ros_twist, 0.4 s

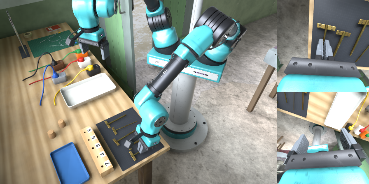R 616 -254 301, 0 0 -100, 0 -100 0, 94. L 784 47 20, 22 -14 -97, -52 -85 1, 4. Camera 1178 256 757, -64 -35 -69, -46 89 -3

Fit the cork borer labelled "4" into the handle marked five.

right_twist: {linear: {x: 0.024, y: 0.029, z: -0.048}, angular: {x: -0.04, y: 0.10, z: 0.18}}
right_gripper: {position: 0.041}
left_twist: {linear: {x: -0.032, y: 0.017, z: 0.101}, angular: {x: -0.19, y: 0.08, z: 0.00}}
left_gripper: {position: 0.000}
